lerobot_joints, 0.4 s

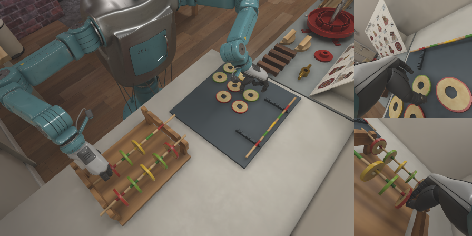R joints 118 78 -95 98 85 -61 15, 574 -438 103, 0 0 -100, 99 12 0, 0, tips 15 37 125, 16 55 126, 6 44 67. L joints 112 27 -101 90 63 -99 115, 623 193 46, 1 0 -100, -60 -80 -1, 49, tips 15 -3 124, 15 -90 125, 6 -43 74. Torso joints 168. Base. Camera 921 -379 742, -47 30 -83, 62 78 -7
{"right_j1.pos": 118.2, "right_j2.pos": 78.2, "right_j3.pos": -95.3, "right_j4.pos": 97.6, "right_j5.pos": 84.8, "right_j6.pos": -60.9, "right_j7.pos": 14.6, "right_grip.pos": 0, "right_thumb_x.pos": 15.1, "right_thumb_y.pos": 37.1, "right_thumb_z.pos": 124.8, "right_index_x.pos": 16.3, "right_index_y.pos": 54.6, "right_index_z.pos": 126.0, "right_middle_x.pos": 6.3, "right_middle_y.pos": 43.6, "right_middle_z.pos": 66.9, "left_j1.pos": 112.3, "left_j2.pos": 26.7, "left_j3.pos": -100.6, "left_j4.pos": 90.4, "left_j5.pos": 62.7, "left_j6.pos": -98.9, "left_j7.pos": 115.4, "left_grip.pos": 51, "left_thumb_x.pos": 15.3, "left_thumb_y.pos": -3.2, "left_thumb_z.pos": 124.5, "left_index_x.pos": 14.9, "left_index_y.pos": -90.1, "left_index_z.pos": 125.5, "left_middle_x.pos": 6.5, "left_middle_y.pos": -43.4, "left_middle_z.pos": 74.0, "t1.pos": 168.1, "forward.pos": 0.0, "left.pos": 0.0, "turn_left.pos": 0.0}

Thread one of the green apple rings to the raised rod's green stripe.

{"right_j1.pos": 118.3, "right_j2.pos": 78.2, "right_j3.pos": -95.3, "right_j4.pos": 97.7, "right_j5.pos": 84.8, "right_j6.pos": -60.9, "right_j7.pos": 14.6, "right_grip.pos": 0, "right_thumb_x.pos": 15.6, "right_thumb_y.pos": 43.5, "right_thumb_z.pos": 123.0, "right_index_x.pos": 17.3, "right_index_y.pos": 48.3, "right_index_z.pos": 124.1, "right_middle_x.pos": 6.3, "right_middle_y.pos": 43.6, "right_middle_z.pos": 66.7, "left_j1.pos": 109.9, "left_j2.pos": 26.6, "left_j3.pos": -101.4, "left_j4.pos": 90.2, "left_j5.pos": 60.8, "left_j6.pos": -97.5, "left_j7.pos": 116.5, "left_grip.pos": 54, "left_thumb_x.pos": 15.3, "left_thumb_y.pos": -1.0, "left_thumb_z.pos": 124.5, "left_index_x.pos": 14.9, "left_index_y.pos": -92.9, "left_index_z.pos": 125.5, "left_middle_x.pos": 6.5, "left_middle_y.pos": -43.4, "left_middle_z.pos": 74.1, "t1.pos": 168.1, "forward.pos": 0.0, "left.pos": 0.1, "turn_left.pos": 0.0}
